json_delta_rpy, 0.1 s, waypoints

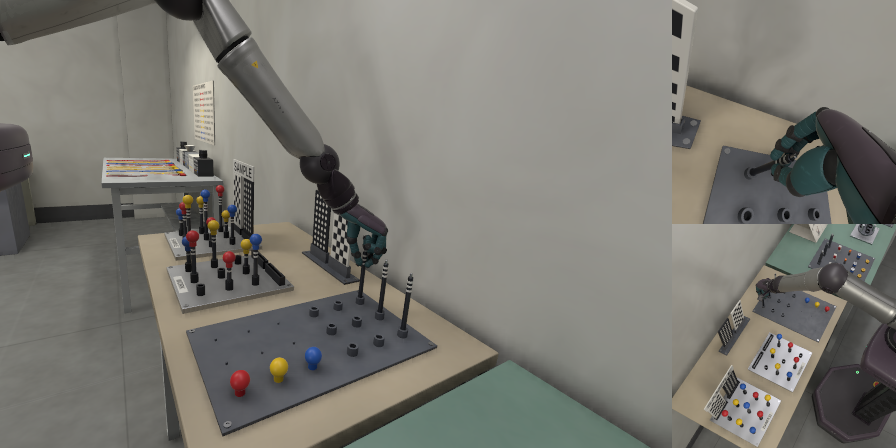R 721 54 931, 0 0 -100, 98 -19 0, 1, tips 15 38 124, 24 54 125, 6 55 125, -10 40 60, -21 39 54. Base. Camera 369 -553 1208, 40 87 -27, 91 -40 8

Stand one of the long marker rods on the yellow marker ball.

{"arm": {"position": {"x": -16.1, "y": 19.1, "z": 43.5}, "grip": 0.00, "thumb": {"thumb_x": 0.8, "thumb_y": 1.7, "thumb_z": 0.2}, "index": {"index_x": -0.8, "index_y": -2.8, "index_z": -1.3}, "middle": {"middle_x": 0.1, "middle_y": -1.0, "middle_z": 0.0}, "ring": {"ring_x": -1.0, "ring_y": 1.5, "ring_z": 0.6}, "little": {"little_x": -0.1, "little_y": 0.7, "little_z": 0.4}}, "base": {"forward": 0.1, "left": 0.4, "turn_left": 0.0}}
